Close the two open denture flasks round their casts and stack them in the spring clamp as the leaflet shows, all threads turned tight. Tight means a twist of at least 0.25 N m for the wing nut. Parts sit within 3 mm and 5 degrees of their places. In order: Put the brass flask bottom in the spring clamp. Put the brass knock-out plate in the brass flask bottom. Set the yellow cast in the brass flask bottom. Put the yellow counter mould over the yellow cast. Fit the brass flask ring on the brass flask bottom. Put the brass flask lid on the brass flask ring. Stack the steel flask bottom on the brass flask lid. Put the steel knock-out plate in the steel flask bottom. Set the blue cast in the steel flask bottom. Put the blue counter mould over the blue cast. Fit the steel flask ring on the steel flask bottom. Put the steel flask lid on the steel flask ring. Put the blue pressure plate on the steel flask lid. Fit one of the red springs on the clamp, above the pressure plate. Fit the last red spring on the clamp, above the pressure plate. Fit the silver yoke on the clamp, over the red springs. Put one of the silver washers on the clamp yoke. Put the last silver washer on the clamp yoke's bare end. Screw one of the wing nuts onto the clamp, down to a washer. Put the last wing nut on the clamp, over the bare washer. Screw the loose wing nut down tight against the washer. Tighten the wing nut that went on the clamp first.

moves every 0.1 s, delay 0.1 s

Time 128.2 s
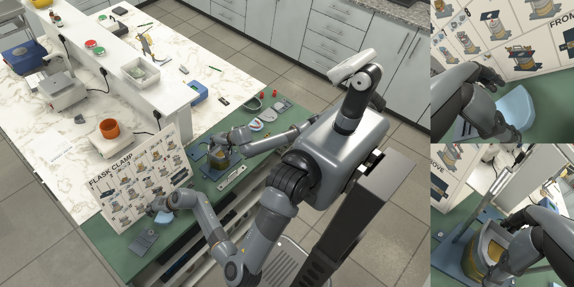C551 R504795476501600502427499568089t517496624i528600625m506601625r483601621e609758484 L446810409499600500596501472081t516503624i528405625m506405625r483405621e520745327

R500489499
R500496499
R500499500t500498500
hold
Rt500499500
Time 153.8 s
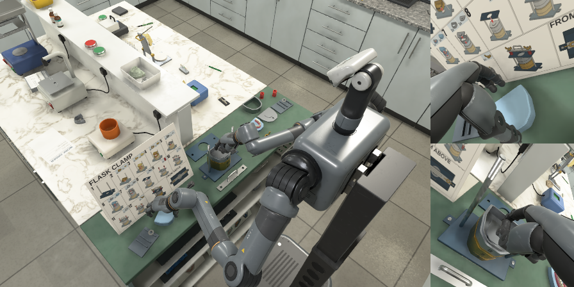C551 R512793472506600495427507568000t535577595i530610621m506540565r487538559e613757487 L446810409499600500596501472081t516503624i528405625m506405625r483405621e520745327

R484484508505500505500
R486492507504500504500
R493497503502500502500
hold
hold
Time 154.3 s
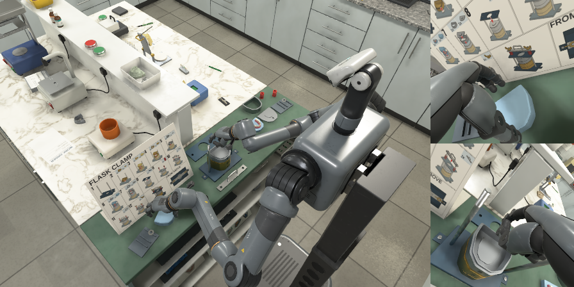C551 R506788475500600500427500568000t535577595i530610621m506540565r487538559e609756488 L446810409499600500596501472081t516503624i528405625m506405625r483405621e520745327

hold
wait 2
Rt500493507i500499500m500499504r500500501
Rt497473523i500498502m500501524r501497514
Rt490438531i500497502m500527552r500510545
Rt485427522i500496502m500559554r497547560
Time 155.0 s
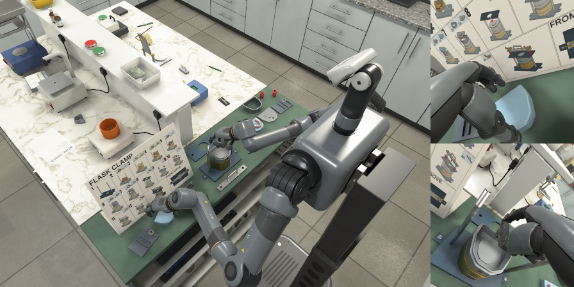C551 R506788475500600501427500568000t534564609i529610622m506538578r487535567e609756488 L446810409499600500596501472081t516503624i528405625m506405625r483405621e520745327

Rt485438508m500558536r495564547
Rt489461496m500539510r495560519
Rt495481496m500520500
Rm500511499r499514498
hold
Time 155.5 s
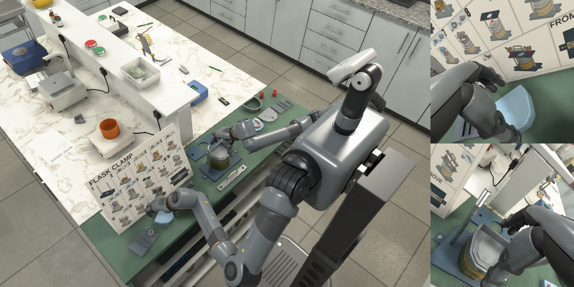C551 R506788475500600500427500568096t517489622i529602625m506603625r482603622e609756488 L446810409499600500596501472081t516503624i528405625m506405625r483405621e520745327

Rr500503499
R501499502t500504501i500499500m500497500r500498499
R507496510t500510502i499494500m500491500r501492500
R514493520500499500500t500510501i499490500m500488500r501489500e516495513
R522490530t499512500m500488500r501488500e526493518
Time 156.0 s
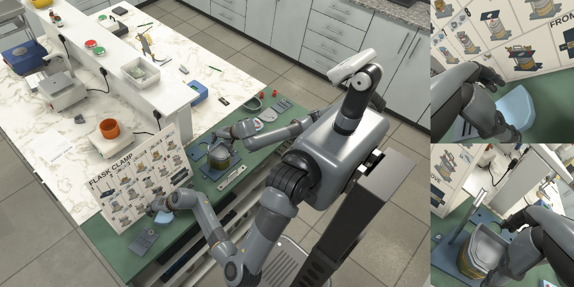C551 R508787478500600501427500568089t517494624i528597626m506601625r483601621e613755491 L446810409499600500596501472081t516503624i528405625m506405625r483405621e520745327

R527490537500499500500t499511500i499493499m500488500r501489500e532492518
R529493539500498500500t500505500i500501499m500497500e536491517
R530496540500498500500t500512501i500493500m500496500r501492500e538490515
R530497541t500503500i500499500m500498500r500499500e538488513
R529499541500499500500t500504500i500495500m500495500r500496500e537486512
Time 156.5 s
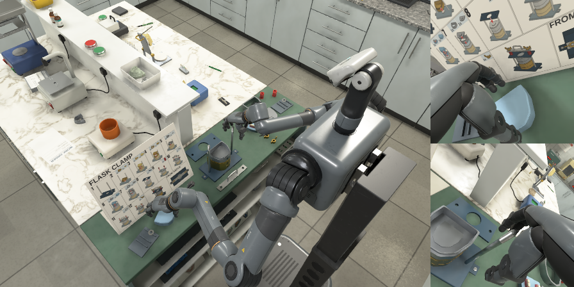C551 R523784498500600500425500566064t517508624i527588625m506590625r484587621e632750499 L446810409499600500596501472081t516503624i528405625m506405625r483405621e520745327

R529501540500498500500t500498500i500500499m500499500
R530503540500498500500t501515499i499490500m500495500
R529507540500498500500t500500499i500498500m500498500
R528514539500498500500t500508499i500494500m500496499
R525523535t500493500i500503500m500499500
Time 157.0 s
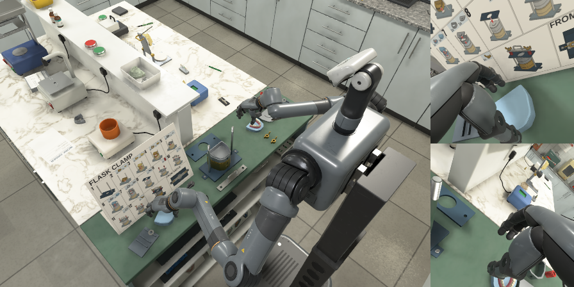C551 R538786520500600500423500563051t517515623i527581625m506584625r484584621e650741503 L446810409499600500596501472081t516503624i528405625m506405625r483405621e520745327

R522531530501499500500t500495500
R519536525501498500500m500501500e512496497
R516536521
R512531516500499500500
R508523511
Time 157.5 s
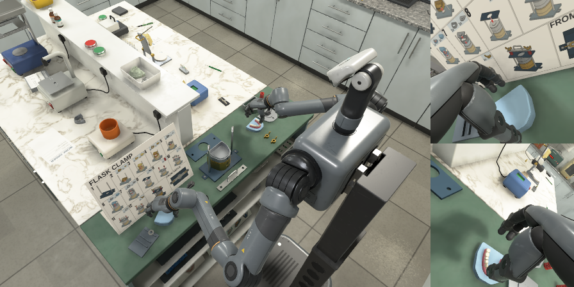C551 R548803534500600500421500561058t517510623i527584625m506584624r484584621e656740501 L446810409499600500596501472081t516503624i528405625m506405625r483405621e520745327

R504512506
hold
hold
hold
hold
R500507500500499500500
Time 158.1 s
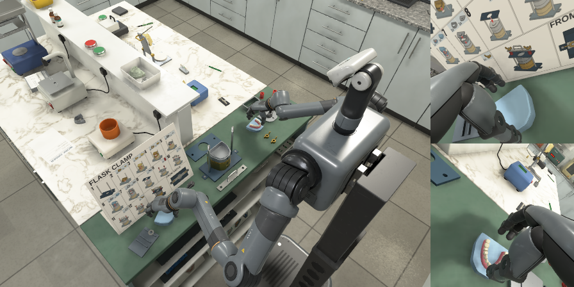C551 R550808536500600500421500561058t517510623i527584625m506584624r484584621e656741500 L446810409499600500596501472081t516503624i528405625m506405625r483405621e520745327

R499514499
R499517499
R500515500
R500509500
R500503500
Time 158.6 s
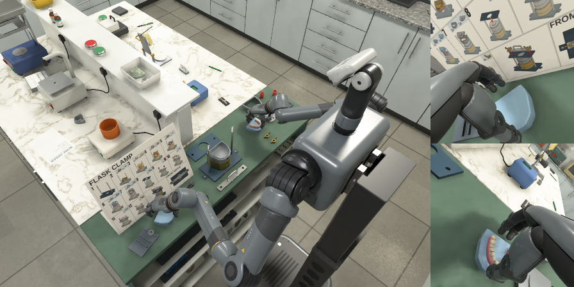C551 R550815536500600500420500560058t517510623i527584625m506584624r484584621e654744499 L446810409499600500596501472081t516503624i528405625m506405625r483405621e520745327

hold
Rt500504500i500497500m500498500r500497500
Rt500506500i499492500m500492500r501492500
Ri499494500m500490500r501490500
Rt500500501i500499500m500495500r500495500
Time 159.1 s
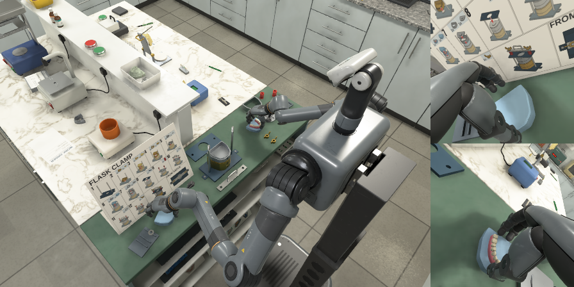C551 R550815536500600500420500560051t517512623i526579625m506579624r485578621e654744498 L446810409499600500596501472081t516503624i528405625m506405625r483405621e520745327

Rt500506500i500498500m500501500r500499500
Rt501517498i500493499m500500499r500499499
Rt502527495i499488498m500496499r500497499
Rt502527495i499486498m500494499
Rt501527495i499484498m500492499
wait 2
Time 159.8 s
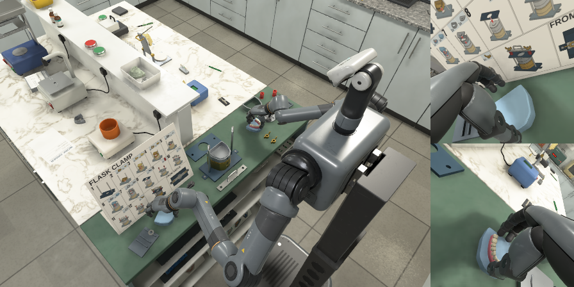C551 R550815536500600500420500560048t517514624i526579625m506579624r485578621e654744498 L446810409499600500596501472081t516503624i528405625m506405625r483405621e520745327

Ri499485497
hold
R500498500
R499487499
R495473498
R483468493500500501500
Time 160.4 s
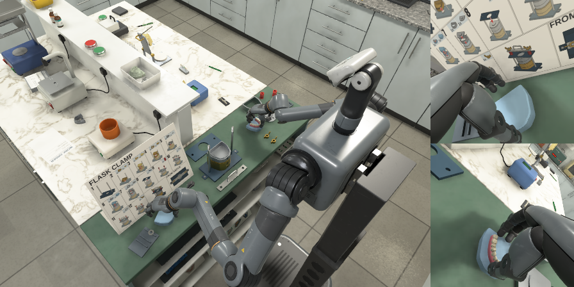C551 R549810536500600500420500560048t516514624i526578625m506579624r485578621e655742500 L446810409499600500596501472081t516503624i528405625m506405625r483405621e520745327

R470469486500501501500
R461470482500502500500e471505508
R457471481e465505509
R456473480500501500500t503527495e462506506
R457474479500502500500e460506503
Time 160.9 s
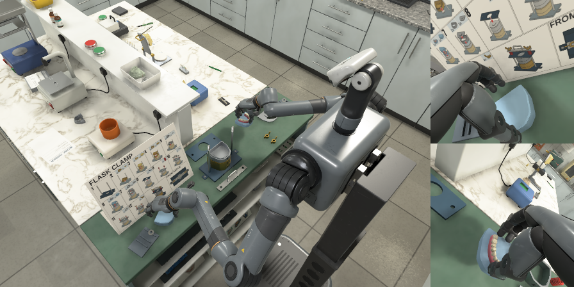C551 R529794527499600500422499562048t516514624i526578625m506579624r485578621e640745503 L446810409499600500596501472081t516503624i528405625m506405625r483405621e520745327

R458477476e458506501
R459482472500501500500e457506498
R459487467500501500500e457505494
R460491465501502500500e458504490
R462495462e460504487
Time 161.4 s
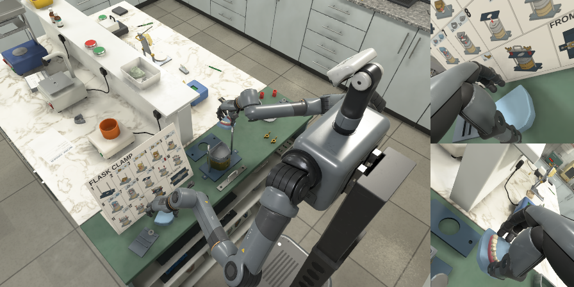C551 R507786511500600501424499564048t516514624i526578625m506579624r485578621e617747501 L446810409499600500596501472081t516503624i528405625m506405625r483405621e520745327

R466498459500502501500e463504484
R476499454e471506483
R488499451500502500500e480507482
R503499452e493510484
R515499455500501500500e504511486
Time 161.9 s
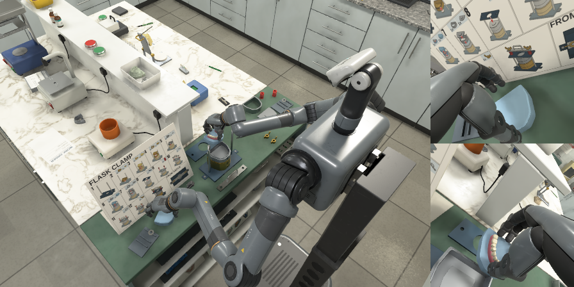C551 R497785487499600501426499567048t516514624i526578625m506579624r485578621e604751492 L446810409499600500596501472081t516503624i528405625m506405625r483405621e520745327

R519500464500501500500e508511490
R516499474e507508492
R509500487e504504496
hold
hold
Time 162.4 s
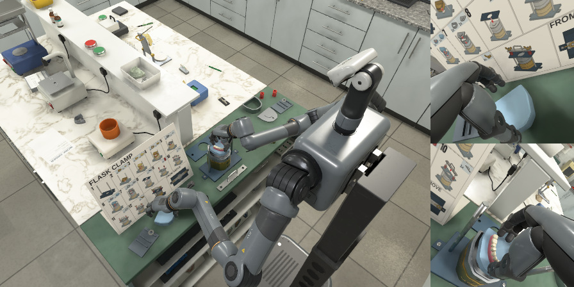C551 R503785475499600501426499568048t516514624i526578625m506579624r485578621e607754489 L446810409499600500596501472081t516503624i528405625m506405625r483405621e520745327

hold
R500499500
R500501500500501500500
R499503500t504527494r500497500
R498505500500500499500
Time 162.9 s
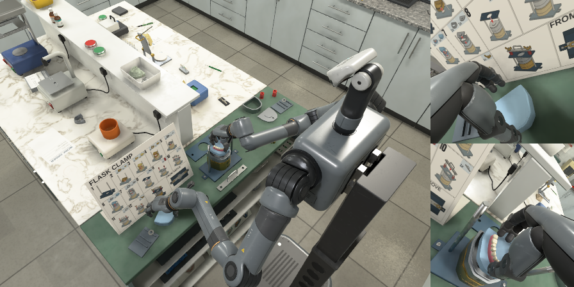C551 R503786475499600501427499568048t517514624i526578625m506579624r485578621e606754488 L446810409499600500596501472081t516503624i528405625m506405625r483405621e520745327

R499506500500500499500
R500505500
R500504500
R500504500
R501505500
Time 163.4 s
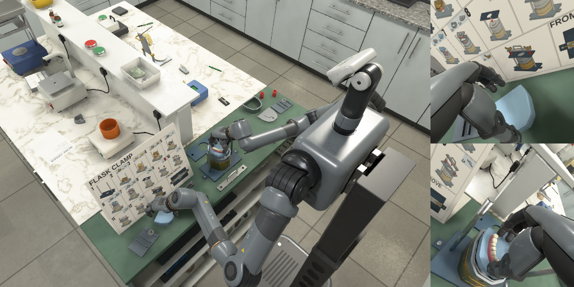C551 R502789475500600501427500568048t518514624i526579625m506579625r485578621e606755488 L446810409499600500596501472081t516503624i528405625m506405625r483405621e520745327

R501505500
R500504500t502526495m500492498r500496499
R500505500
R500504499
R500504500
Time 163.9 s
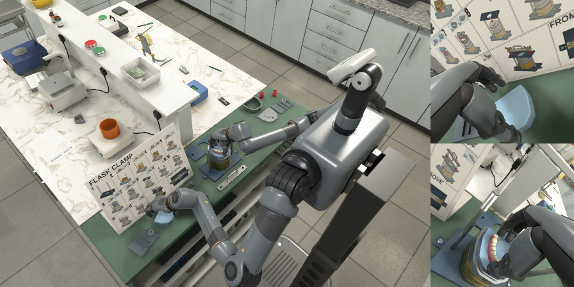C551 R503792475500600501427500568048t518514624i526579625m506579624r485578621e607755487 L446810409499600500596501472081t516503624i528405625m506405625r483405621e520745327

R500504500
R500504499
R500504499
R500504500
hold
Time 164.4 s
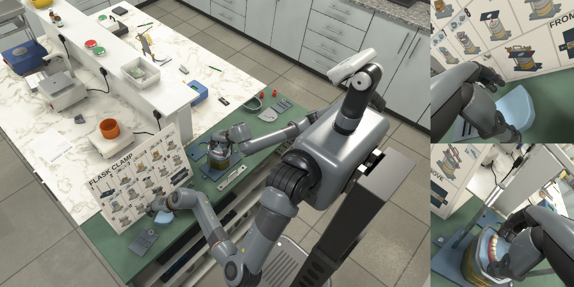C551 R502794475500600501427499568048t517514624i526579625m506579624r485578621e607756487 L446810409499600500596501472081t516503624i528405625m506405625r483405621e520745327

hold
hold
R500503500t501518497i499490499m500495499r500498500 L501508501
R501504499t500504500i500498500m500499500r500499500 L502515501
Rt500499500i500501500m500501500r500501500 L501517501500499500500
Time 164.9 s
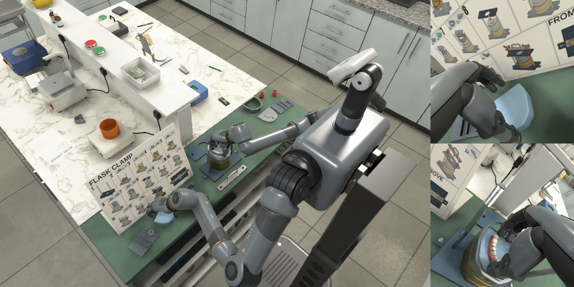C551 R502794475500600501427499568049t517513623i526579625m506579624r485578621e607756487 L447813409499600500596501472081t516503624i528405625m506405625r483405621e520747328

Rt500499500i500501500m500501500r500502500 L500516501
Rt500498500i500502500m500502500r500502500 L500510500
Rt500497500i500502500m500502500r500503500 L500503500
Rt500493500i500505500m500505500r500504500
Ri501506500m500504500 Lt500497500i500503500m500503500r500503500
